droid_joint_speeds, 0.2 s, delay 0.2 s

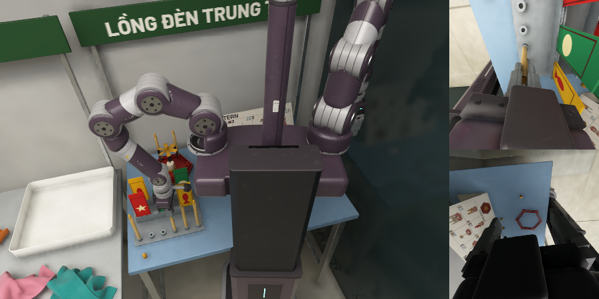R joints 32 13 17 139 1 12 35, 259 -310 384, 0 0 -100, -93 -38 0, 94. L joints 98 57 46 106 0 -29 -8, 36 366 132, 0 0 -100, 100 0 0, 13. Torso joints 967. Base. Camera -665 77 1140, 72 6 -69, 4 -100 -5

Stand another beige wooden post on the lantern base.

[0.00, 0.00, 0.00, 0.00, 0.00, 0.00, 0.00, 0.00, 0.00, -0.07, 0.00, 0.07, 0.00, 0.01, 0.00, 1.00, 0.000, 0.000, 0.000, 0.00]
